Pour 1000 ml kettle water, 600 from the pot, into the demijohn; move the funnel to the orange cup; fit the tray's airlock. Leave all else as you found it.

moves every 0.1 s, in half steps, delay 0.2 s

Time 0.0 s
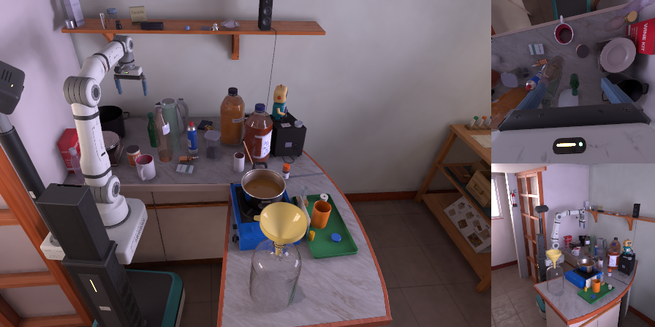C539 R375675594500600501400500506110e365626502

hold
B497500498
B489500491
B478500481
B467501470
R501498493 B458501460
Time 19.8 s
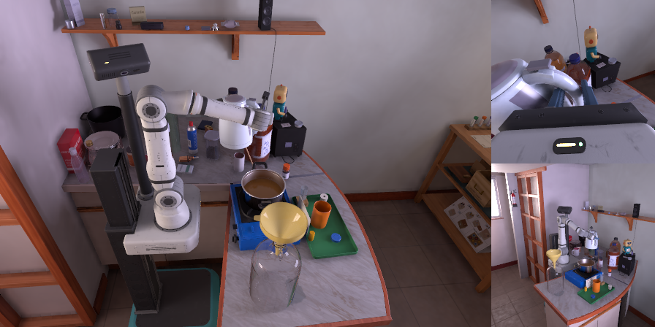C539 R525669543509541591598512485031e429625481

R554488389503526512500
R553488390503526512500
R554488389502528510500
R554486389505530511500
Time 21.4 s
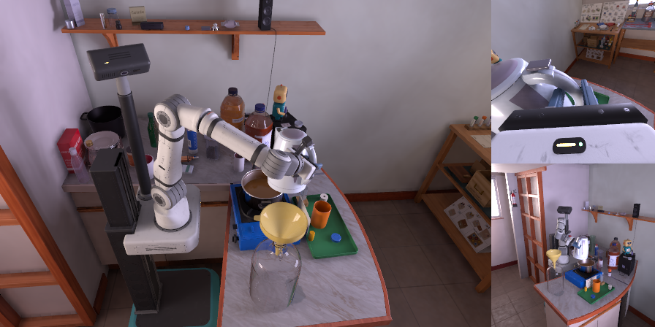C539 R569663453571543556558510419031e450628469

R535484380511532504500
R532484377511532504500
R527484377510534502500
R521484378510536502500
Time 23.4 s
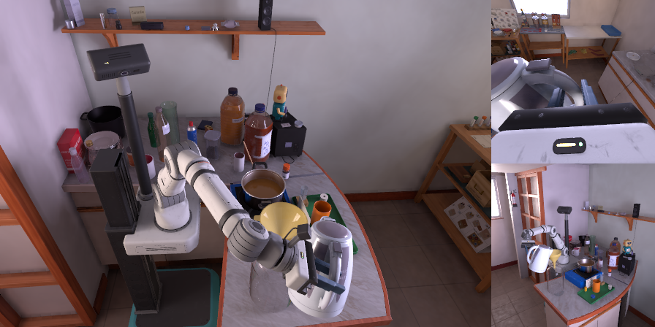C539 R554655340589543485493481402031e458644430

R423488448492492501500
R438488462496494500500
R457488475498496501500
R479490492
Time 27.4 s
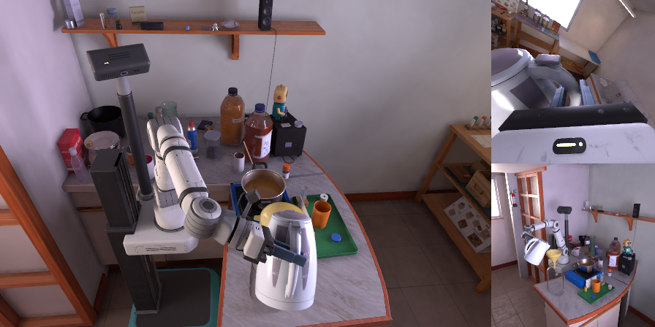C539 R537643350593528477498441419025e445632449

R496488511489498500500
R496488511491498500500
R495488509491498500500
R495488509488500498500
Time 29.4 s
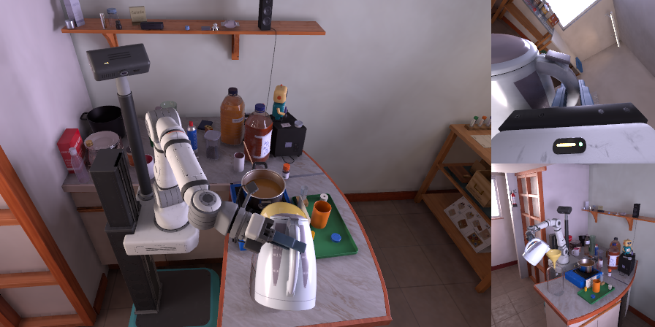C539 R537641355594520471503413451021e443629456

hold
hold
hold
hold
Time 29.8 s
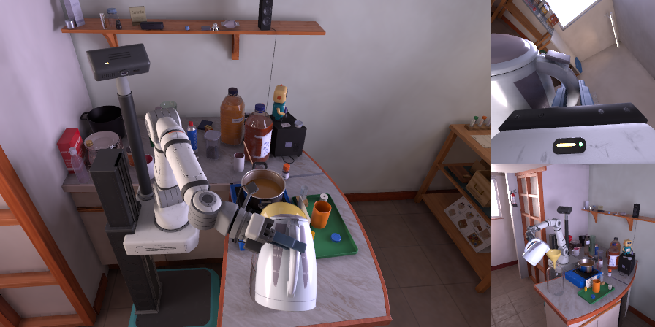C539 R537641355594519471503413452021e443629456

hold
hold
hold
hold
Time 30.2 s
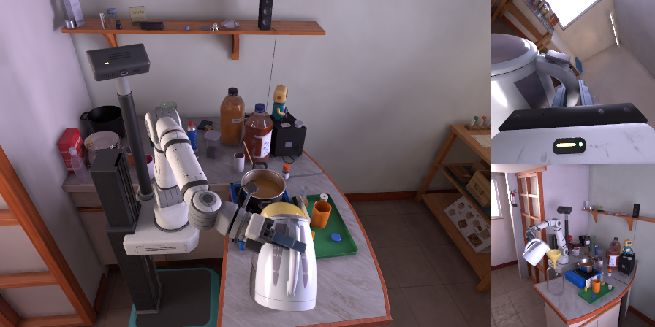C539 R537641355594519471503412452021e443629456

hold
hold
hold
hold
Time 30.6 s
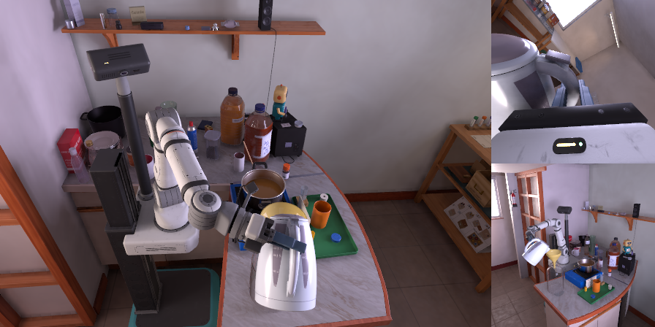C539 R537641355594519471503413452021e443629456

hold
hold
R496490506499500498500
R496488511497500499500
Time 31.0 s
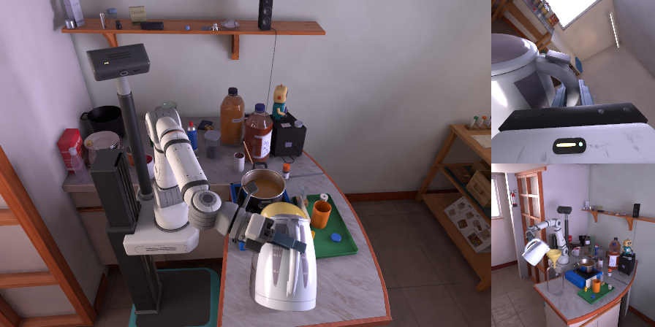C539 R537641355594519471503412452021e443629456

R496488511497498499500
R496488511497498499500
R494490507497498499500
R497490508497500499500
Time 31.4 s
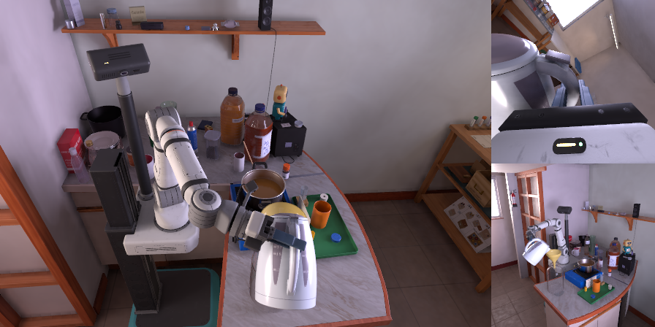C539 R537640356594518471503411454021e442629457

R495490509497500499500
hold
R495492504500498500500
R495490504
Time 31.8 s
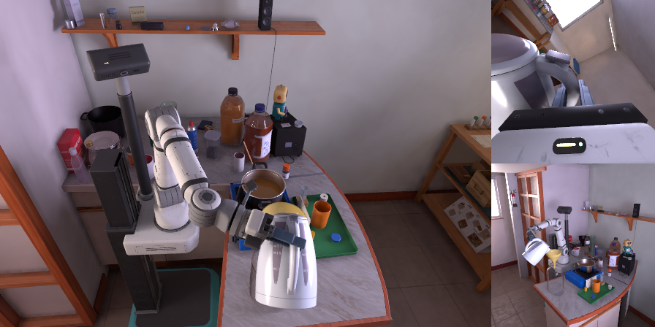C539 R537640357594518471504410456021e442628458

R496490506497500499500
hold
R498488505
hold
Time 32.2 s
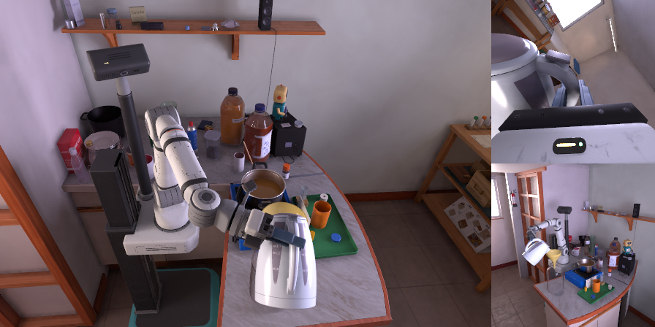C539 R537640357594517471504409458021e442628458

R496488506497500499500
hold
R496488506499500498500
R496488506499500498500
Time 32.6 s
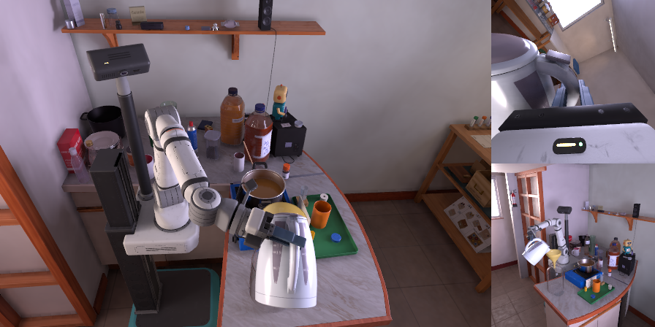C539 R537640357594517471504409459021e442628458

hold
R496490506
R496488506499500498500
R496488506497500499500
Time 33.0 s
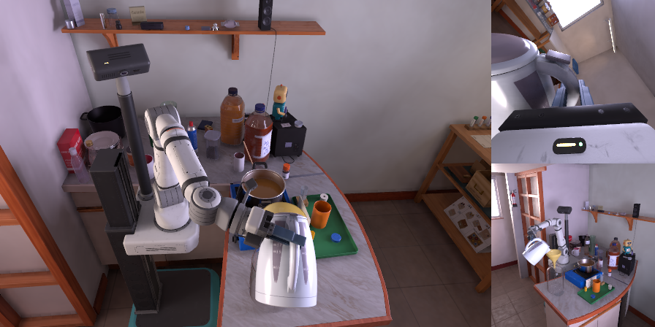C539 R537639358594517471504409459021e442628459

R496488506
hold
R495488504497500499500
R495490504
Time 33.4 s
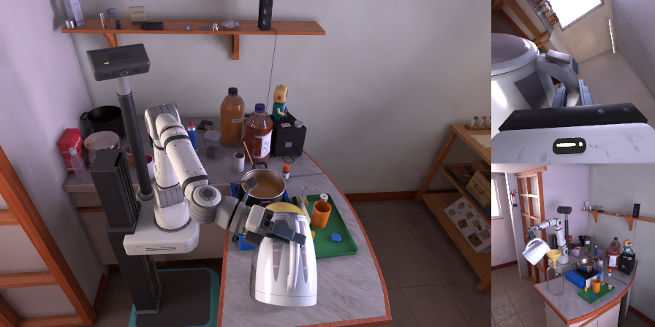C539 R537639358594517470504408460021e442628459

R496488506497500499500
hold
R496490506
R496490506499500498500
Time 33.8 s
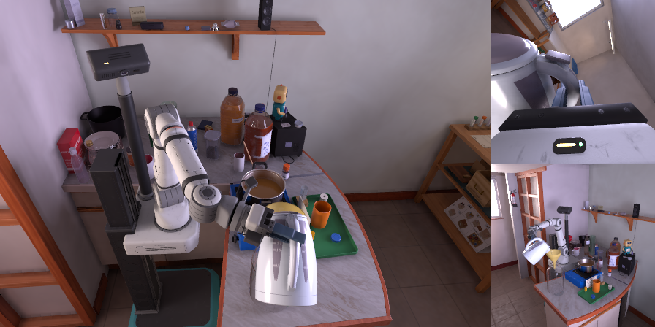C539 R537638359594516470504408462021e441628460

R496488506497500499500
R496488506497500499500
hold
hold
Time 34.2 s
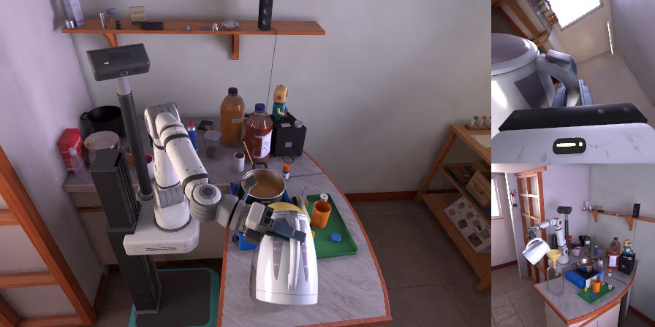C539 R537638359594516470504407463021e441628460

R495492504498500501500
R496490506497500499500
R496488506497500497500
hold
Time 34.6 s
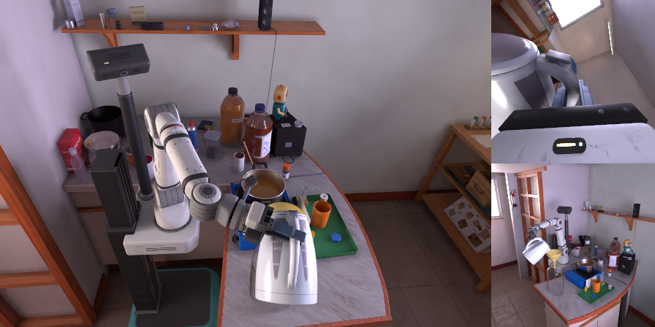C539 R537638359594516470504407464021e441628461

R497488503498500501500
R496488506
R496488506497500499500
R496490506497500497500
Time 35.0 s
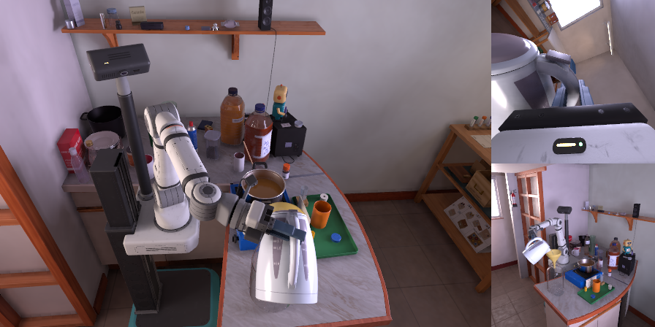C539 R537637360594516470505406465021e441628461

R498490505
hold
R496488506497500499500
R496488506
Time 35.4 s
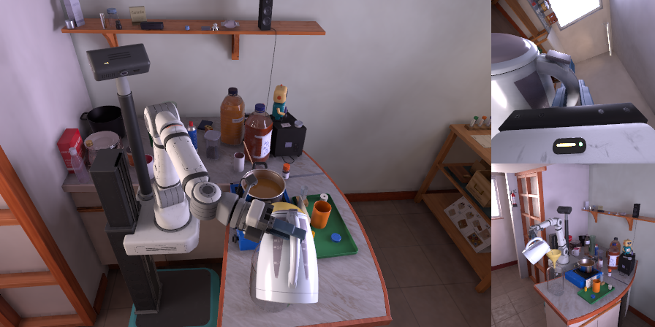C539 R538637360594515469504406466021e441628461

R496488506497500499500
hold
R496488506497500499500
R496490506497500499500
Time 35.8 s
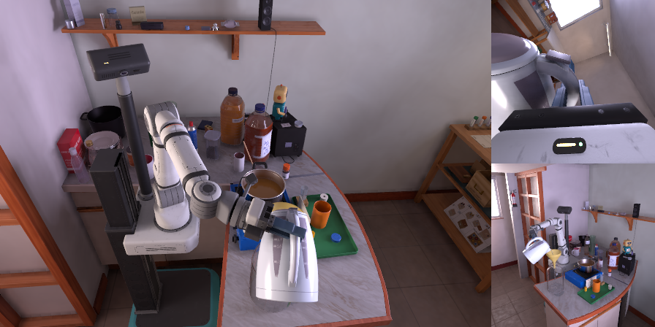C539 R537637361594514469504405468021e441627462

hold
R498490505497500499500
hold
R496488506497500499500
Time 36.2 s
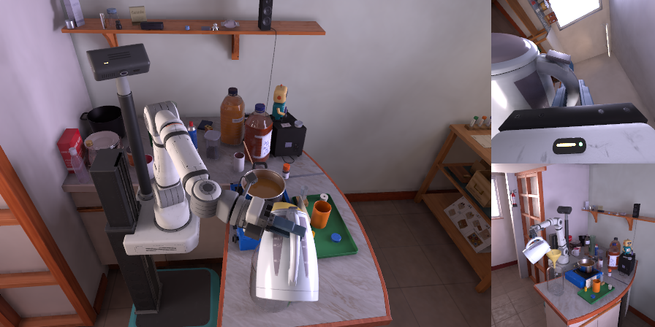C539 R537636361594514469504405469021e440627462

R494490507497500499500
hold
R498490505497500499500
hold
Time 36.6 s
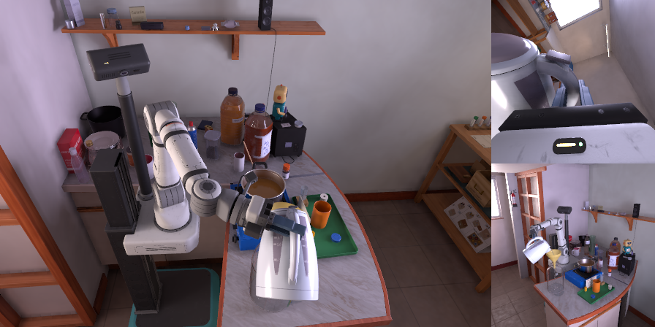C539 R537636362594513469503405470021e440627463

R496488506496500500500
hold
R495490504497500499500
R498490505497500497500
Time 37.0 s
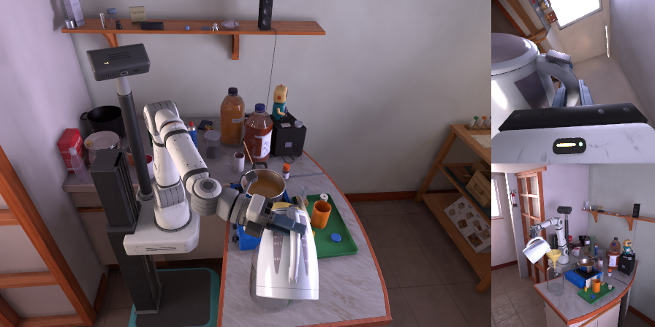C539 R537635362594514468504404471021e440627464

hold
R496492506
R496490506498500501500
R495488504496500500500
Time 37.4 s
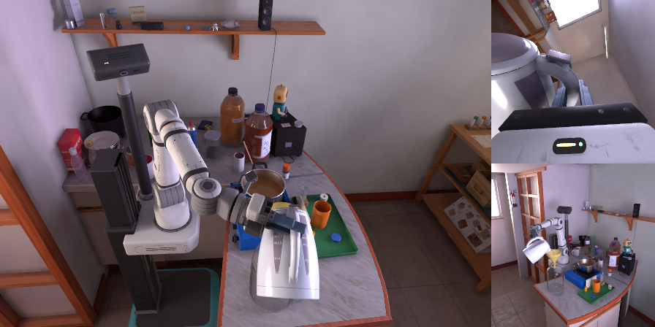C539 R538635363594513468504404472021e440627464

R496488506
hold
R496492506497500499500
hold
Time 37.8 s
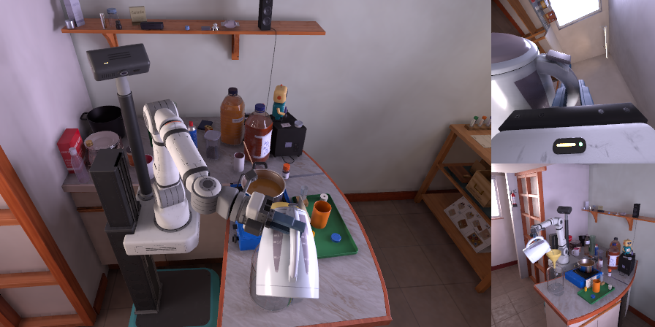C539 R537635363594513468504404473021e440627464

R495490504
R496488506496500500500
hold
R498490505
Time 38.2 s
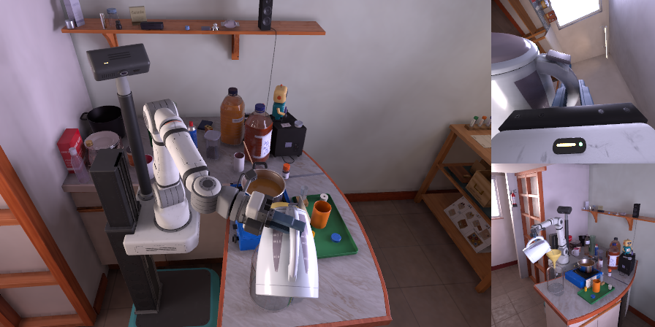C539 R537635363594512468504403474021e439627465

R498490505
R496488506496500500500
R495490504
hold
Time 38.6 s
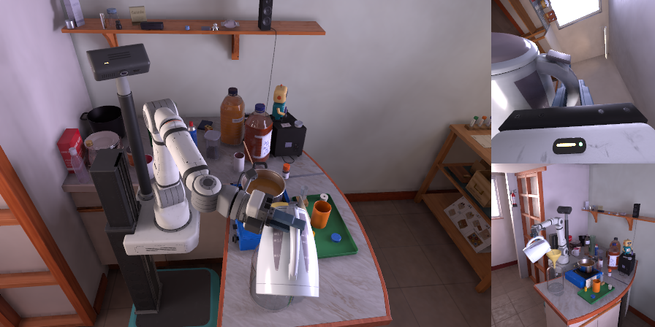C539 R537634364594512468504403475021e439627465

hold
hold
hold
hold
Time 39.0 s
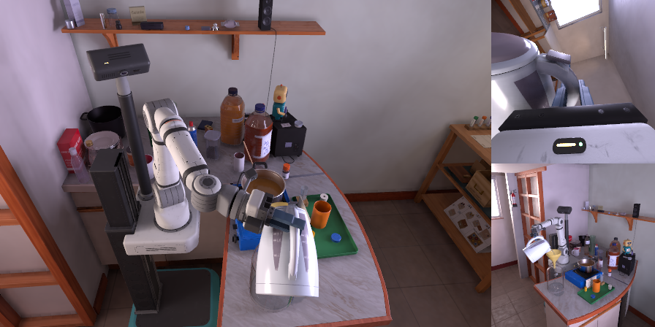C539 R537634364594512468504403476021e439627465

hold
hold
R497492503
hold
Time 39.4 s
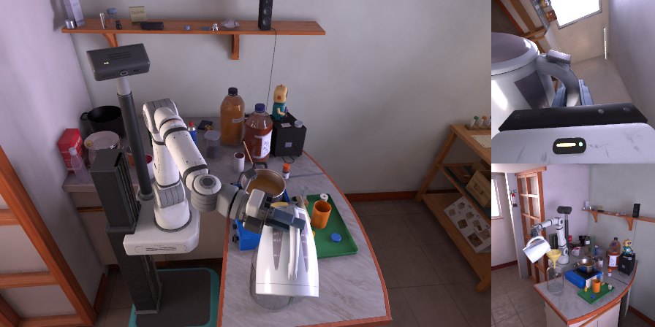C539 R537634364594512468504403476021e439627465

hold
hold
hold
hold
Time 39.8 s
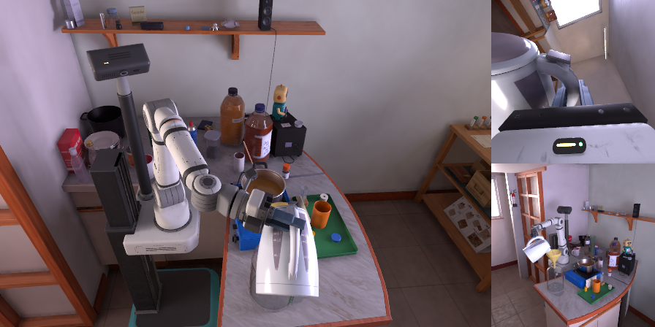C539 R537634364594512468504403476021e439627465

hold
hold
hold
hold
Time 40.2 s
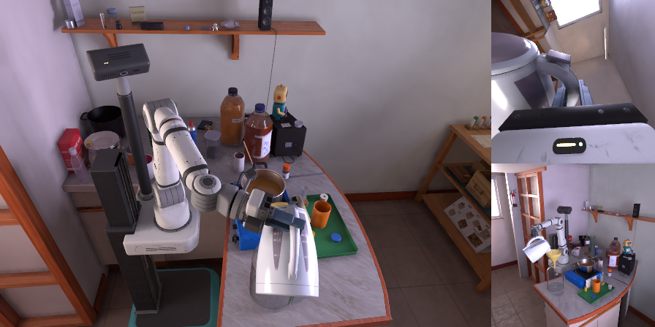C539 R537634364594512468504403476021e439627465

hold
hold
hold
hold
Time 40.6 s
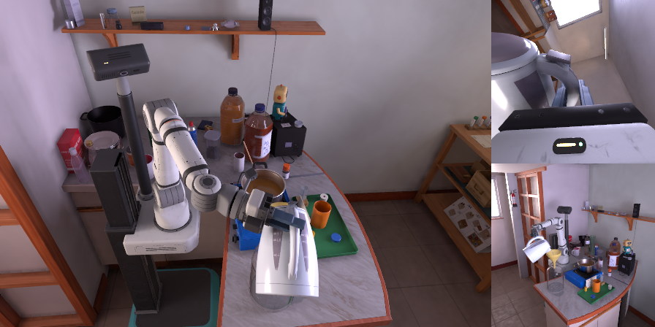C539 R537634364594512468504403476021e439627465

hold
hold
hold
hold
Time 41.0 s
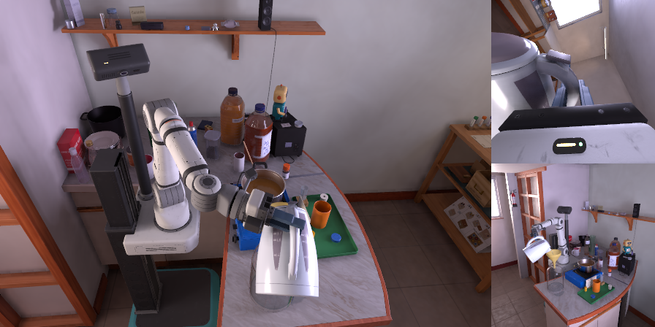C539 R537634364594512468504403476021e439627465

hold
hold
hold
hold
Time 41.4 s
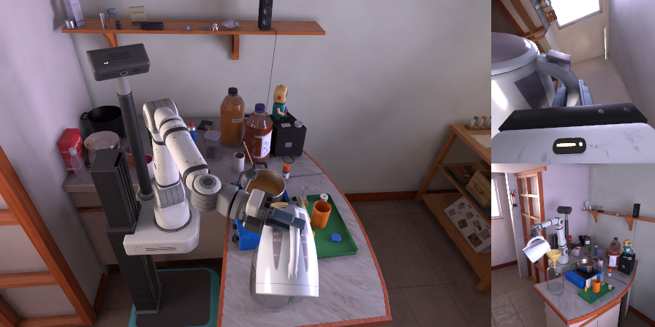C539 R537634364594512468504403476021e439627465

hold
hold
hold
hold
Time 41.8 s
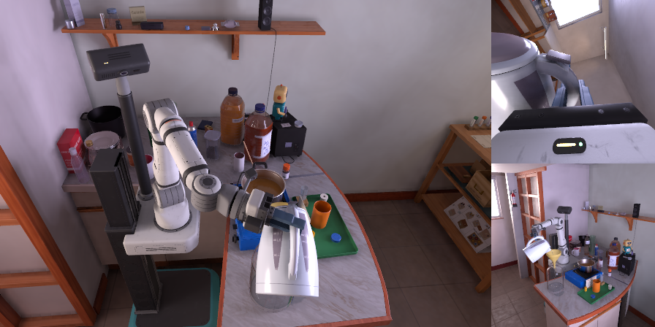C539 R537634364594512468504403476021e439627465

hold
hold
hold
hold
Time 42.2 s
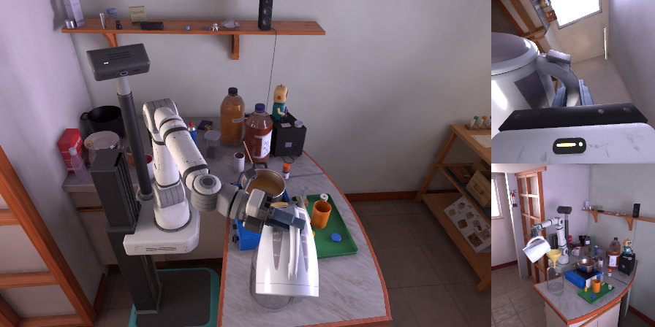C539 R537634364594512468504403476021e439627465

hold
hold
hold
hold
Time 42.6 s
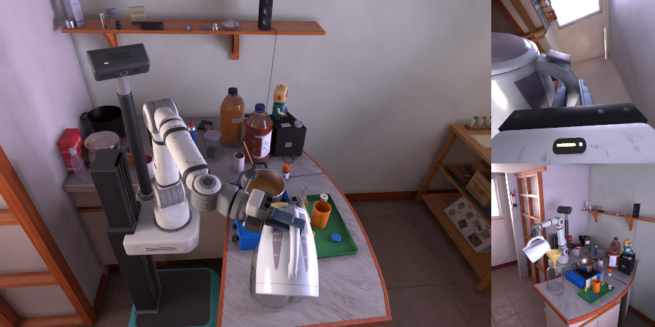C539 R537634364594512468504403476021e439627465

hold
hold
hold
hold
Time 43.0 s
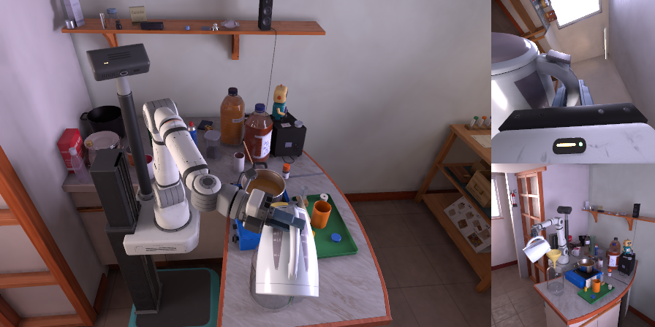C539 R537634364594512468504403476021e439627465

hold
hold
hold
hold
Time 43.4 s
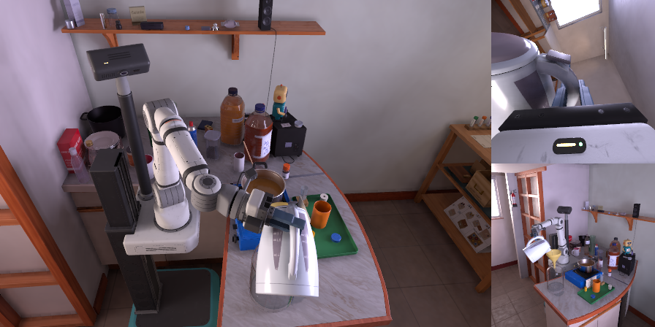C539 R537634364594512468504403476021e439627465

hold
hold
hold
hold
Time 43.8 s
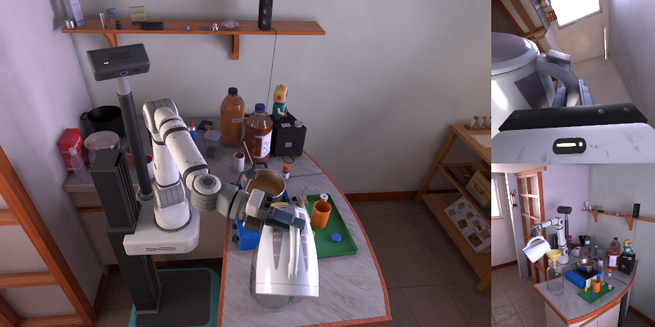C539 R537634364594512468504403476021e439627465

hold
hold
hold
hold
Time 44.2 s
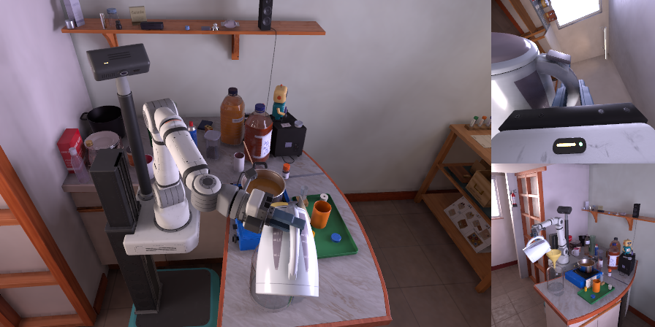C539 R537634364594512468504403476021e439627465

hold
hold
hold
hold
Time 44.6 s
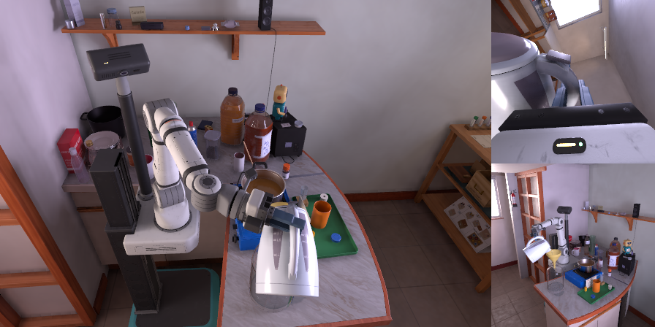C539 R537634364594512468504403476021e439627465

hold
hold
hold
hold
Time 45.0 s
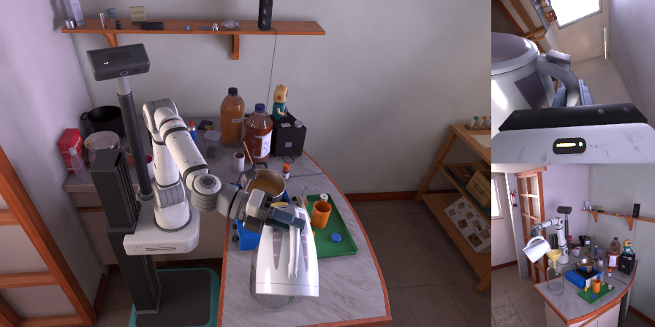C539 R537634364594512468504403476021e439627465

hold
hold
hold
hold
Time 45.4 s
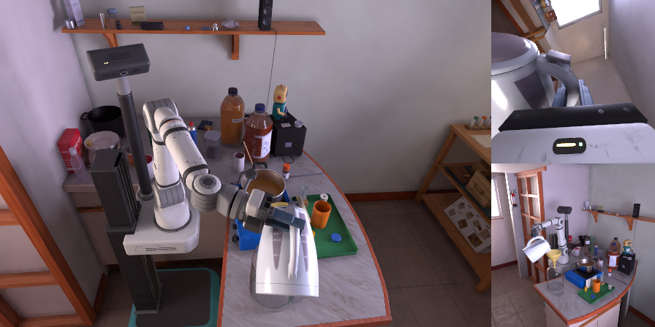C539 R537634364594512468504403476021e439627465

hold
hold
hold
hold
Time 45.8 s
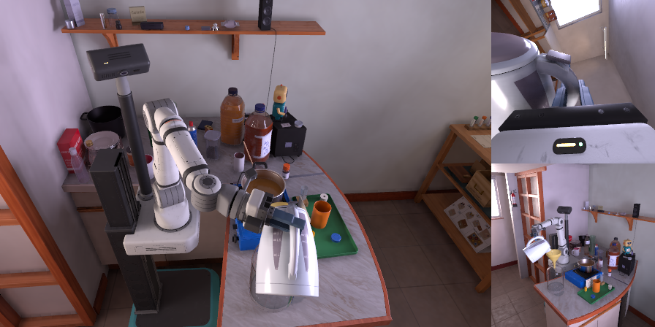C539 R537634364594512468504403476021e439627465

hold
hold
hold
hold
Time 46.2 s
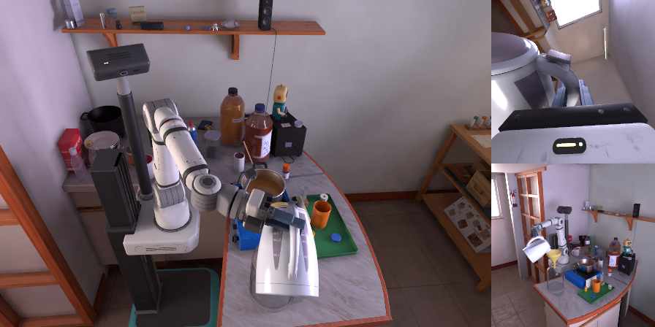C539 R537634364594512468504403476021e439627465

hold
hold
hold
hold
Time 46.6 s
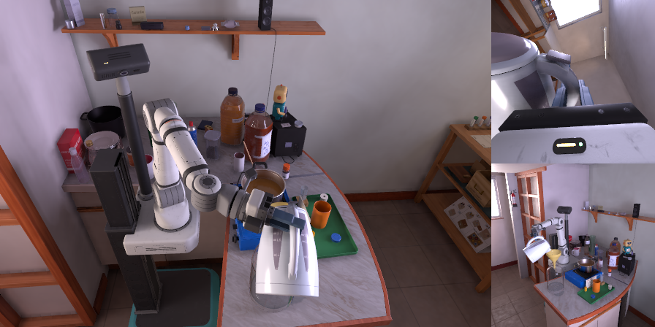C539 R537634364594512468504403476021e439627465

hold
hold
hold
hold
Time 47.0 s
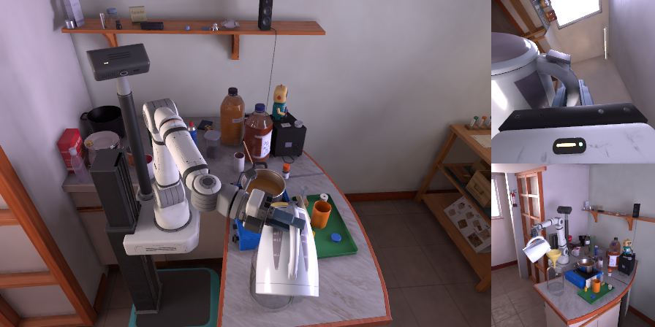C539 R537634364594512468504403476021e439627465

hold
hold
hold
hold
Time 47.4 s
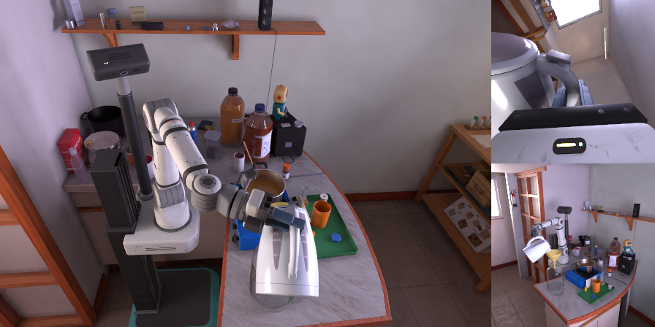C539 R537634364594512468504403476021e439627465

hold
hold
hold
hold
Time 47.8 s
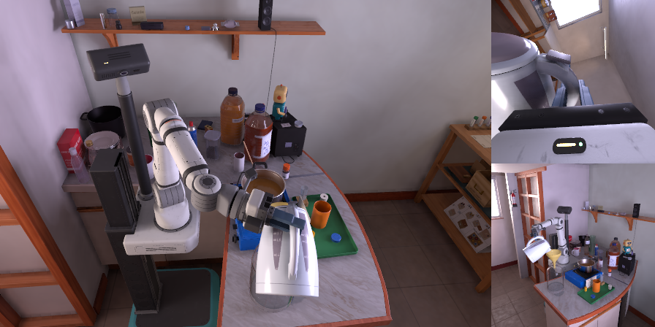C539 R537634364594512468504403476021e439627465

hold
hold
hold
hold
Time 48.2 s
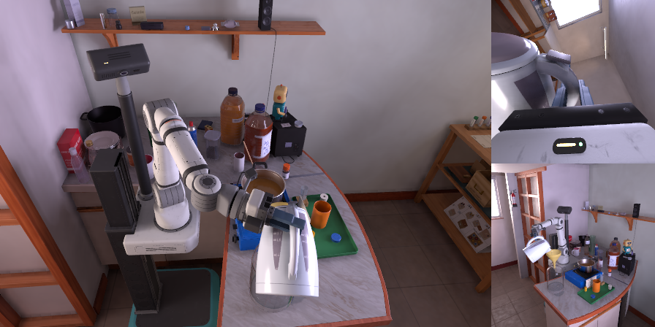C539 R537634364594512468504403476021e439627465

hold
hold
hold
hold
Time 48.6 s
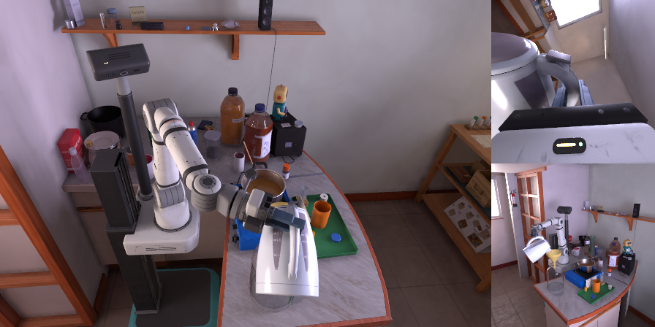C539 R537634364594512468504403476021e439627465

hold
hold
hold
hold
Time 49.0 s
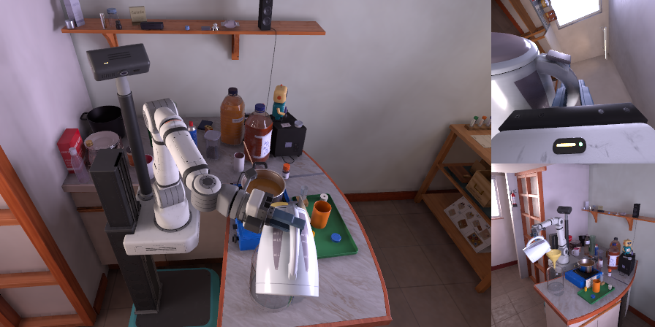C539 R537634364594512468504403476021e439627465

hold
hold
hold
hold
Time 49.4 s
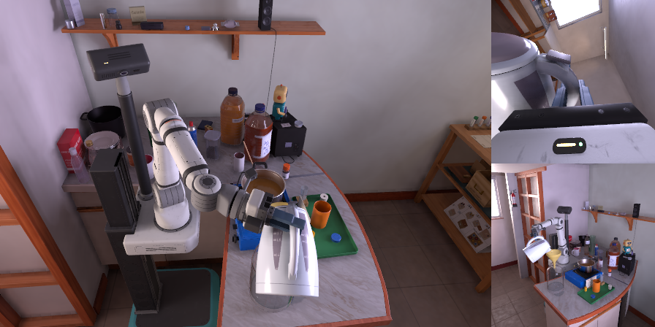C539 R537634364594512468504403476021e439627465

hold
hold
hold
hold
